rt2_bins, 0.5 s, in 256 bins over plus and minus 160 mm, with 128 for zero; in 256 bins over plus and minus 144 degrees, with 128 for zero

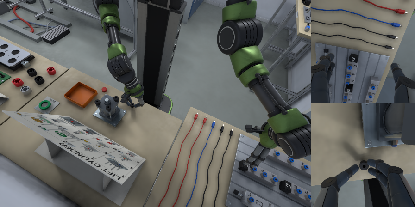R 387 62 32, -1 -6 -100, -10 -99 6, 20, tips 0 -19 145, 12 17 147, -12 18 147. L 442 594 139, 0 0 -100, -100 0 0, 126, tips 0 75 145, 12 -74 147, -12 -74 147. Base. Camera 807 267 726, -56 -12 -82, -35 93 10

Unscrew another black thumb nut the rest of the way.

0 145 114 201 128 128 118 201 128 127 128 128 129 128 128 128 127 128 128 128 128 128 128 0 128 128 128 128 128 128 128 128 128 128 128 128
